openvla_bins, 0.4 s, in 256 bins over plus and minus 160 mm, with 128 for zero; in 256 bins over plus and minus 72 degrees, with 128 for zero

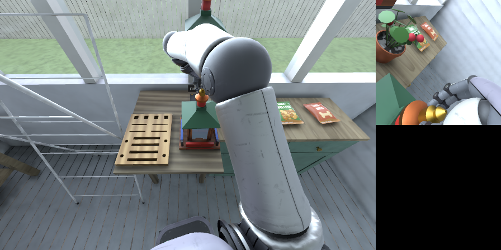R 59 -136 554, 1 63 78, 100 2 -3, 19, tips 13 23 105, 20 54 105, 5 55 105, -8 36 47. Base. Head -15 51. Camera 1438, 0 -63 -78

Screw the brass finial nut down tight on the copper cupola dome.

128 128 128 128 122 121 85 127 119 129 129 133 129 128 134 129 128 128 128 128 128 128 128 128
